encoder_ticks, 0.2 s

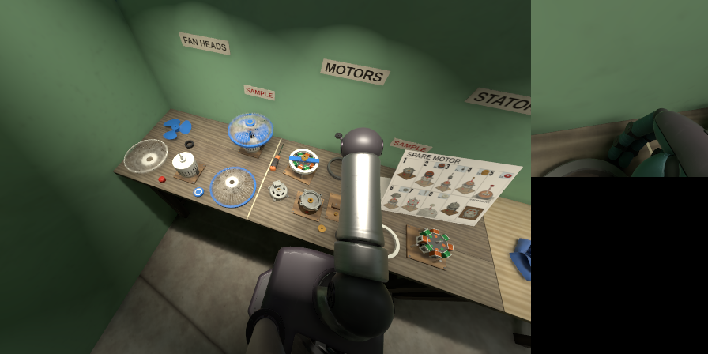R joints -9 80 -14 59 -41 25 90, 731 -54 18, 0 0 -100, 69 -72 0, 22, tips 15 28 125, 23 66 126, 6 65 125, -10 40 66, -22 39 60. Torso joints 822. Base. Camera 9 177 873, 49 17 -85, 33 -94 0
1948,2955,1890,2717,1579,2330,3077,22,15,28,125,23,66,126,6,65,125,-10,40,66,-22,39,60,822,0,0,2048

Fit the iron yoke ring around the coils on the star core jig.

1948,2970,1887,2705,1580,2327,3081,22,15,29,125,23,66,126,6,65,125,-10,40,66,-21,39,60,822,0,0,2048
